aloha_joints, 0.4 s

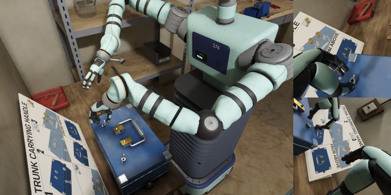R joints 109 90 -117 124 19 -28 85, 543 -263 187, 42 -2 -91, 75 57 33, 81, tips 13 -10 103, 18 86 105, 3 89 105. L joints 76 17 -47 77 68 -86 51, 589 -77 144, 0 0 -100, -79 61 0, 24, tips 13 -21 104, 20 -58 106, 5 -58 106. Torso joints 192. Base. Camera 729 442 690, -42 -63 -65, -82 57 -2
[1.319, 0.297, -0.822, 1.353, 1.195, -1.503, 0.886, 0.29, 0.013, -0.021, 0.104, 0.020, -0.058, 0.106, 0.005, -0.058, 0.106, 1.901, 1.571, -2.049, 2.158, 0.324, -0.482, 1.486, 1.00, 0.013, -0.010, 0.103, 0.018, 0.086, 0.105, 0.003, 0.089, 0.105, 0.192, 0.000, 0.000, 0.000]

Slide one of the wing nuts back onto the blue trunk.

[1.304, 0.296, -0.828, 1.352, 1.176, -1.483, 0.879, 0.29, 0.013, -0.021, 0.104, 0.020, -0.057, 0.106, 0.005, -0.057, 0.106, 1.901, 1.571, -2.049, 2.157, 0.324, -0.481, 1.486, 1.00, 0.013, -0.011, 0.103, 0.018, 0.088, 0.105, 0.003, 0.089, 0.105, 0.192, 0.000, 0.000, 0.000]
